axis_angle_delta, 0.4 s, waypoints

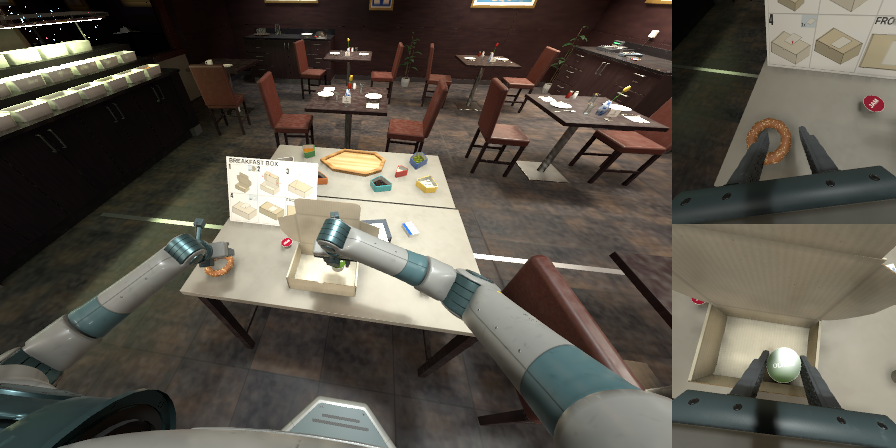R 582 66 916, 34 0 -94, -1 -100 0, 55. L 576 501 894, 54 19 -82, 33 -94 0, 55. Base. Camera 135 13 1578, 69 9 -72, 13 -99 0

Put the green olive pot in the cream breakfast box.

right position: -0.5 -0.1 -2.6; rotation: 0.00 -1.00 0.08 0.5; gripper: 5.1
left position: 0.0 0.0 0.0
base: 0.0 0.0 0.0
